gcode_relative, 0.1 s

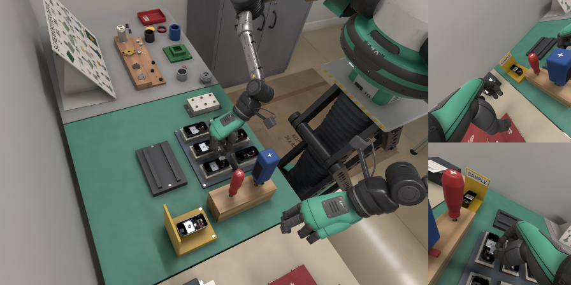R 461 -56 866, 3 18 -98, 99 -12 1, 0, tips 14 37 125, 16 56 125, 6 45 63, -10 43 56, -22 42 50. L 439 247 998, -1 -3 -100, -97 26 0, 54, tips 15 -12 124, 23 -81 125, 6 -81 126, -10 -40 66, -21 -40 59. Base. Camera 775 337 1584, -35 -49 -80, -89 45 11

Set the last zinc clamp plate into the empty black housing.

T1 G91 G1 X-20.9 Y2.4 Z2.6 A0.2 B0.1 C0.3 S0.0
T2 G91 G1 X0.0 Y0.0 Z0.0 A0.0 B0.0 C0.0 S53.9
